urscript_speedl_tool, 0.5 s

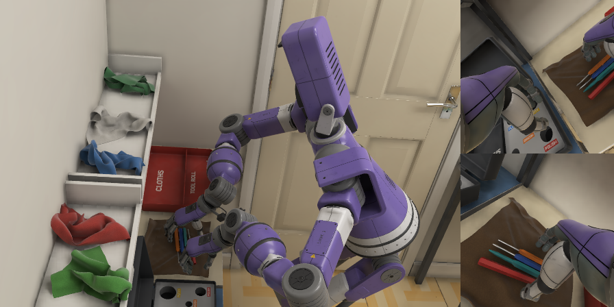R -28 1270 1247, -1 100 0, -100 -1 -6, 79, tips 15 0 124, 21 94 125, 4 93 125, -13 94 122. L 20 1192 1068, 0 100 0, 100 0 -6, 30, tips 16 -24 125, 21 -69 125, 4 -69 125, -13 -70 122. Base. Camera 1305, 6 59 80, 100 -9 0

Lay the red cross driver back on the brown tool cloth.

speedl(in_tool([0.000, 0.000, 0.009, 0.01, -0.01, 0.01]), a=5) # right
rq_move(64) # right
set_thumb([0.000, 0.013, 0.000]) # right
set_index([0.000, -0.012, 0.000]) # right
set_middle([0.000, -0.012, 0.000]) # right
set_ring([0.000, -0.010, 0.000]) # right
speedl(in_tool([0.000, 0.000, 0.000, 0.00, 0.00, 0.00]), a=5) # left
rq_move(176) # left
set_thumb([0.000, 0.000, 0.000]) # left
set_index([0.000, 0.000, 0.000]) # left
set_middle([0.000, 0.000, 0.000]) # left
set_ring([0.000, 0.000, 0.000]) # left
set_base([0.000, 0.000, 0.000])
